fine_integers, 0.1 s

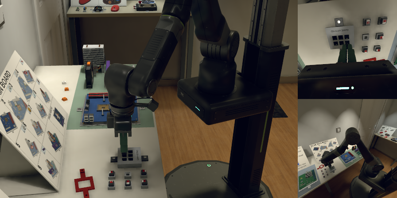R 541 260 62, 0 0 -100, 33 94 -1, 3. Base. Camera 829 1122 705, -35 -81 -47, -92 39 0
54068,25985,6171,-5295,-30928,71,273,0,0,0

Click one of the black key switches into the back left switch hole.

54105,25968,5084,-5300,-30939,42,41,-5,-10,0
